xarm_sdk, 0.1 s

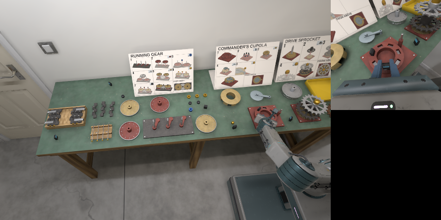R 182 -381 72, -48 -61 -64, -79 62 0, 21. Base. Camera 816 170 1127, -2 -53 -84, -100 8 -3
arm.set_servo_cartesian([182.2, -381.4, 72.2, 179.6, -50.5, -127.7])
arm.set_gripper_position(162)
base.move(0.0, 0.0, 0.0)

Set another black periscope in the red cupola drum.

arm.set_servo_cartesian([181.5, -380.6, 68.2, 179.1, -50.2, -126.8])
arm.set_gripper_position(0)
base.move(0.1, 0.0, 0.0)
